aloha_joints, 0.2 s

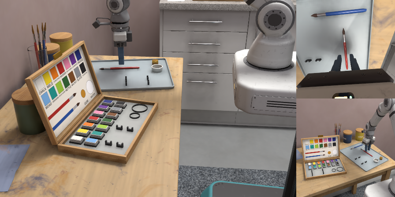R joints 9 41 102 0 38 -23, 597 -87 44, 0 0 -100, 24 -97 0, 26. Torso joints 541. Base. Camera 256 1203 562, 16 -87 -46, -98 -18 -1
[0.161, 0.714, 1.777, -0.001, 0.656, -0.403, 0.23, 0.541, 0.000, 0.000, 0.000]

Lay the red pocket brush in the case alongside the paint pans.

[0.161, 0.741, 1.775, -0.001, 0.630, -0.403, 0.16, 0.541, 0.000, 0.000, 0.000]
